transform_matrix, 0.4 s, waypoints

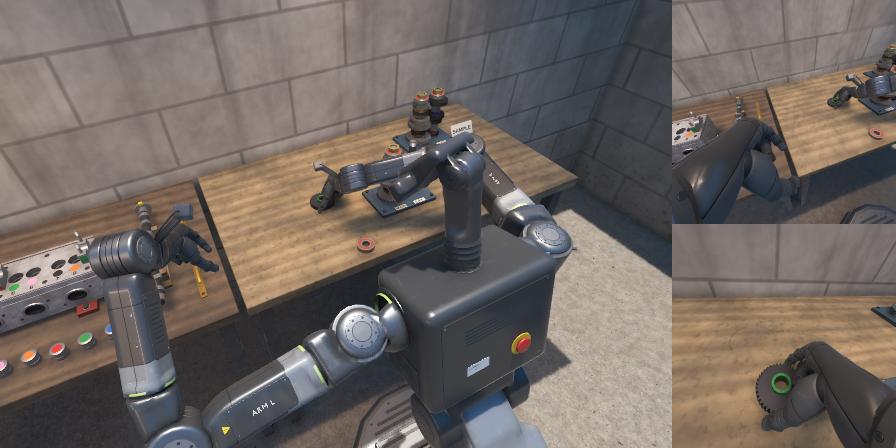R 681 28 16, 26 43 -87, 86 -52 -1, 57, tips 15 -2 125, 15 96 126, 7 44 74, -10 40 66, -22 39 60. L 348 416 256, 0 -50 -87, -100 0 0, 27, tips 15 -18 124, 15 -76 125, 7 -43 74, -10 -40 66, -21 -39 59. Base. Camera -281 408 842, 68 -30 -67, -44 -90 -5
right matrix: 0.449 0.856 0.255 0.681 0.739 -0.516 0.432 0.028 0.502 -0.005 -0.865 0.016; gripper: 0.057; thumb: 0.015 -0.002 0.125; index: 0.015 0.096 0.126; middle: 0.007 0.044 0.074; ring: -0.010 0.040 0.066; little: -0.022 0.039 0.060
left matrix: -0.001 -1.000 -0.002 0.348 -0.865 0.002 -0.502 0.416 0.502 0.001 -0.865 0.256; gripper: 0.027; thumb: 0.015 -0.018 0.124; index: 0.015 -0.076 0.125; middle: 0.007 -0.043 0.074; ring: -0.010 -0.040 0.066; little: -0.021 -0.039 0.059
base: 0.000 0.000 0.000

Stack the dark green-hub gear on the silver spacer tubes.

right matrix: 0.449 0.856 0.255 0.681 0.739 -0.516 0.432 0.029 0.502 -0.005 -0.865 0.014; gripper: 0.058; thumb: 0.015 -0.003 0.125; index: 0.015 0.097 0.126; middle: 0.007 0.044 0.075; ring: -0.010 0.040 0.067; little: -0.021 0.039 0.059
left matrix: -0.001 -1.000 -0.002 0.348 -0.865 0.002 -0.502 0.416 0.502 0.001 -0.865 0.255; middle: 0.007 -0.043 0.073; little: -0.022 -0.039 0.059
